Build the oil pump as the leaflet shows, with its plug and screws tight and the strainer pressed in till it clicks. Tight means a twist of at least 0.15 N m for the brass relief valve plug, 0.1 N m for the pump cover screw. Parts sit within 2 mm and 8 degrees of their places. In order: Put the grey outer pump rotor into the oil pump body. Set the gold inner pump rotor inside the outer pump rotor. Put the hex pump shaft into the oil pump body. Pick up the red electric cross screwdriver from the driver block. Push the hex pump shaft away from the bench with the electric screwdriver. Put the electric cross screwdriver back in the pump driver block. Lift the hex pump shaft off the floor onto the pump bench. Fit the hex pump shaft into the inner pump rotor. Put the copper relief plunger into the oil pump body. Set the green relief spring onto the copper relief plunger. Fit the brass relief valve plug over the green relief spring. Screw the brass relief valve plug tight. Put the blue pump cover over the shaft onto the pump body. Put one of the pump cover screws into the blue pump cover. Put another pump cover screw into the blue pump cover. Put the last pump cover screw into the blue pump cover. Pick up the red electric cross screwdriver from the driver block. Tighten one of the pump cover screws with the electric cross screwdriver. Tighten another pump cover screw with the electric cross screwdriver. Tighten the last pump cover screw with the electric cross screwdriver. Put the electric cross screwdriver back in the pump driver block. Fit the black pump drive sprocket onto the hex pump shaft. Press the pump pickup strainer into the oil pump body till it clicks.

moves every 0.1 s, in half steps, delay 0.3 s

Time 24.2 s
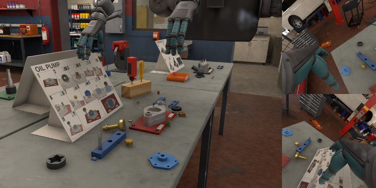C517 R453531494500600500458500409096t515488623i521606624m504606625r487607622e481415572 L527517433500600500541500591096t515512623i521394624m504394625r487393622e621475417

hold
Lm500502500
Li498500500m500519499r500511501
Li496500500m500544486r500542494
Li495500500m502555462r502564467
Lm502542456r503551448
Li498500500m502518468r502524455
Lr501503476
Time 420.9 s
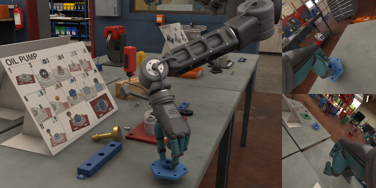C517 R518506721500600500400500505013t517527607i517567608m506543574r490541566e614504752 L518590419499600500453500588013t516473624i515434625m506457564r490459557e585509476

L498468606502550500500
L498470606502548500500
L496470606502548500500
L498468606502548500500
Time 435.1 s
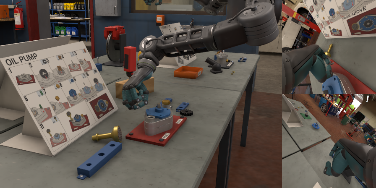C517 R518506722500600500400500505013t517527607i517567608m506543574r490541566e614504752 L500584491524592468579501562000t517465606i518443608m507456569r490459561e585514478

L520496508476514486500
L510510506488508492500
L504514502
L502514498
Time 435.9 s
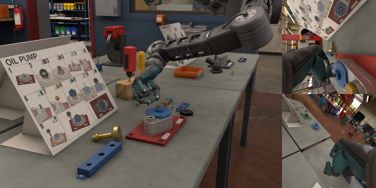C517 R518506722500600500400500505013t517527607i517567608m506543574r490541566e614504752 L509580493532567433590500543000t517465606i518443608m507456569r490459561e582517481

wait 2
L502504500
L504508498
L502510498
L500510500
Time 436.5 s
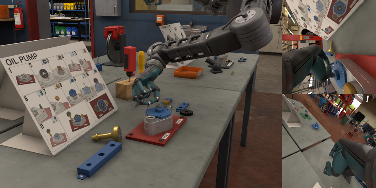C517 R518506722500600500400500505013t517527607i517567608m506543574r490541566e614504752 L509581493532567433590500543000t517465606i518443608m507456569r490459561e582517481

L500512500
L500512500
hold
hold
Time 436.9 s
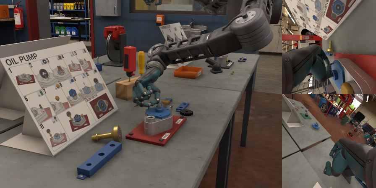C517 R518506722500600500400500505013t517527607i517567608m506543574r490541566e614504752 L509583493532567433590500543000t517465606i518443608m507456569r490459561e582518481

L500500500
hold
hold
L498500502494500498500
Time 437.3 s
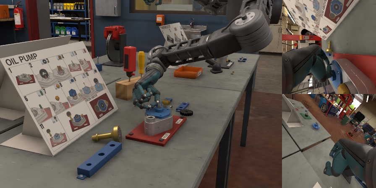C517 R518506722500600500400500505013t517527607i517567608m506543574r490541566e614504752 L509584493532567433590500543000t517465606i518443608m507456569r490459561e582519482

L498500504488500494500
L498500508482500492500
L496500506482500492500
L498502506482500492500e478512518
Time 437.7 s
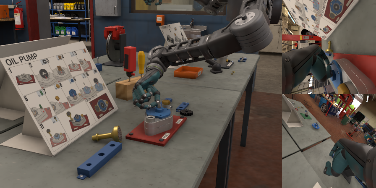C517 R518506722500600500400500505013t517527607i517567608m506543574r490541566e614504752 L509584493532566432590500543000t517465606i518443608m507456569r490459561e582519482

L496500506482500492500
L498502506484500492500
L498504506486500492500
L498506506486500492500
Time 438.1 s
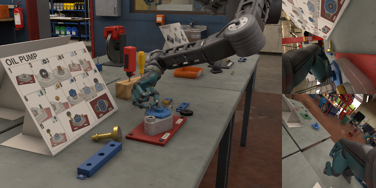C517 R518506722500600500400500505013t517527607i517567608m506543574r490541566e614504752 L509584494536555425590500543000t517465606i518443608m507456569r490459561e578523485

L498506506486500494500
hold
L500502502496500498500
L500500498
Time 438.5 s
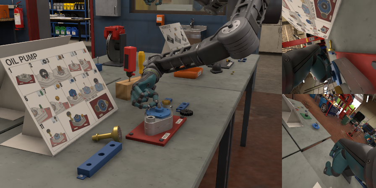C517 R518506722500600500400500505013t517527607i517567608m506543574r490541566e614504752 L509584495538546420590500543000t517465606i518443608m507456569r490459561e575525489

hold
hold
Lt500499500
Lt500500501i500501500
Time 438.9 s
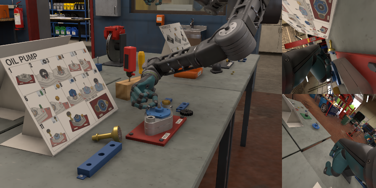C517 R518506722500600500400500505013t517527607i517567608m506543574r490541566e614504752 L508585495539540417590500543000t517465606i519444608m507456569r490459561e574527491

Lt500502500i500498500
Lt500504501i499496500
Lt500503500i499495500m500500501r500500501
Lt500501500m500500502r500501502
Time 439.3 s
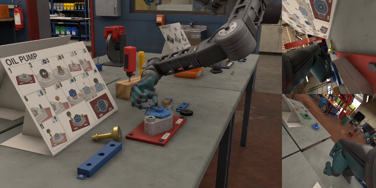C517 R518506722500600500400500505013t517527607i517567608m506543574r490541566e614504752 L508585495539541417590500543000t517465606i519444608m507456569r490459561e574526491

Lr500501503
Lm500500502r500501503
Lm500500502r500500503
Lm500500502
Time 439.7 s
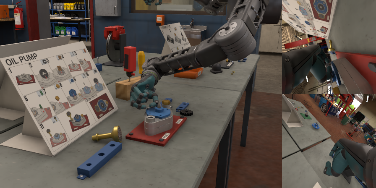C517 R518506722500600500400500505013t517527607i517567608m506543574r490541566e614504752 L508585495539541417590500543005t517468607i518439608m507456570r490459562e574526491

Lm500500502
L500496500m500500502
L500480502502502500500
L498464506506504502500
L496468526516518506500
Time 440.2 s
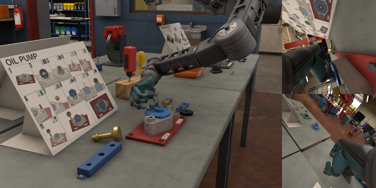C517 R518506722500600500400500505013t517527607i517567608m506543574r490541566e614504752 L508585495539541417590500543005t517468606i518438608m507456572r490460566e574526491

L494486548530534510500t500502500i500499500
L494504566540544512500
L490508570546548510500i500499500
L488512572548550506500
